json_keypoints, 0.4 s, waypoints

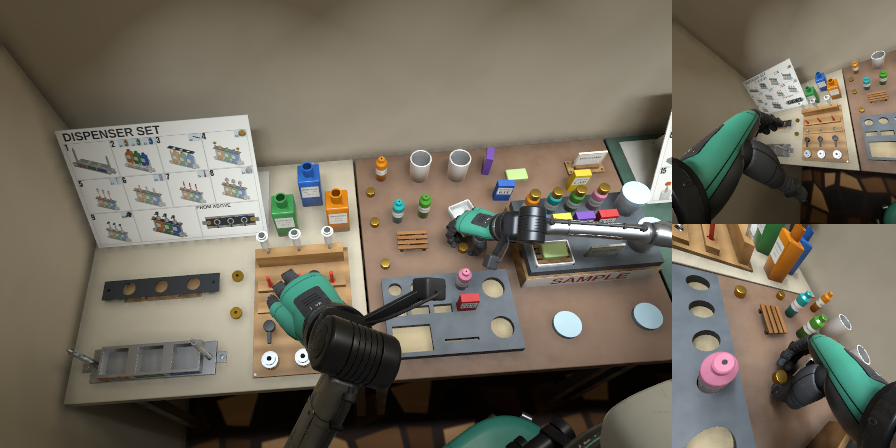R 535 -188 22, 0 0 -100, 96 27 0, 28, tips 15 26 124, 23 68 125, 6 69 126, -10 40 66, -21 39 59. L 427 223 426, 0 1 -100, -100 0 0, 96, tips 15 12 123, 21 -106 124, 4 -106 125, -13 -107 122, -28 -104 102. Base. Camera 216 294 1056, 45 -23 -87, -53 -84 -6
{"right": {"points": [534.7, -188.7, 141.9, 511.8, -194.7, 21.9, 557.7, -181.6, 22.0], "thumb": [15.0, 26.0, 124.1], "index": [23.4, 68.4, 125.3], "middle": [6.4, 69.1, 125.7], "ring": [-10.0, 40.3, 66.2], "little": [-21.0, 39.1, 59.3]}, "left": {"points": [426.4, 221.9, 546.1, 368.7, 222.6, 426.0, 484.7, 222.6, 426.3], "thumb": [15.1, 12.0, 123.1], "index": [21.1, -105.7, 124.2], "middle": [4.0, -106.2, 125.3], "ring": [-12.5, -106.9, 121.5], "little": [-28.1, -104.4, 102.2]}, "base": [0.0, 0.0, 0.000]}

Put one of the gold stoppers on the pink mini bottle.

{"right": {"points": [535.1, -188.9, 133.0, 511.0, -195.2, 13.0, 559.2, -181.4, 13.0], "thumb": [15.0, 24.4, 124.0], "index": [23.2, 68.7, 125.0], "middle": [6.4, 69.8, 125.7], "ring": [-9.8, 40.5, 66.6], "little": [-21.0, 39.0, 58.7]}, "left": {"points": [426.3, 221.9, 546.2, 368.6, 222.5, 426.0, 484.6, 222.5, 426.3]}}
